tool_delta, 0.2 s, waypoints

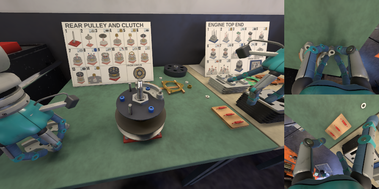R 310 162 185, 0 100 -4, 99 1 17, 43, tips 0 -29 123, 94 0 110, 0 28 123, -96 0 108. L -229 244 112, 1 100 -2, 95 -1 -32, 25, tips 0 20 123, 19 0 123, 0 -19 123, -19 0 123. Base. Head -9 38. Camera 271, 0 62 79, 100 0 0

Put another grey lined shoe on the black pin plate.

R500500500500500500501t500500500i502500498m500500500r500500500 L500500506500500500501t500500500i500500500m500500500r500500500 B500500500
